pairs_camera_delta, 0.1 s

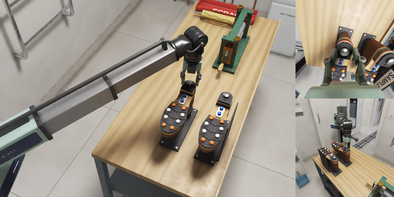R 178 -72 1375, 1 66 75, 99 12 -12, 46. Base. Camera 1210, -1 -66 -75

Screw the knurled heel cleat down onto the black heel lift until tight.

position x=-2 y=-11 z=-13 rotation rx=+0.0 ry=-0.1 rz=-0.1 | base forward=+0 left=+0 turn_left=+0.0
